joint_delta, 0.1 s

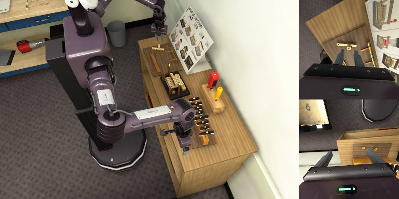R joints 4 108 -18 107 -71 14 106, 362 -496 213, 0 0 -100, 0 100 0, 110. L joints 100 52 -124 86 -64 8 5, 509 352 109, 0 0 -100, 88 -47 0, 30. Torso joints 838. Base. Camera 149 -869 1229, 11 54 -83, 96 -26 -4

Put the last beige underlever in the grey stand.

R502501499501500501500500 L475495496484524492493500 T499 B500500500
